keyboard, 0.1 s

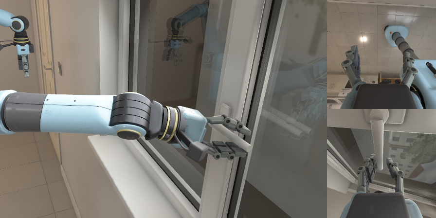R 176 280 508, 95 26 19, 23 -96 13, 28. L -629 454 1344, 0 100 0, 48 0 -88, 104. Camera 1800, 3 40 91, 100 -7 0

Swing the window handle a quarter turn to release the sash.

R> a3 s2 z40 L> d1
